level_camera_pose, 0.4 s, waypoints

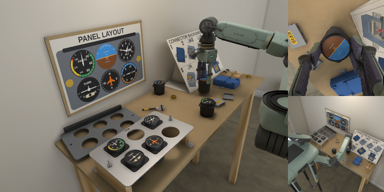R 273 369 880, 0 100 0, -29 0 96, 53. Base. Camera 459, -3 45 89, 100 7 0
R568592470500600500471500596053 B500500500

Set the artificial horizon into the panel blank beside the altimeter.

R560571460500600500460500592044
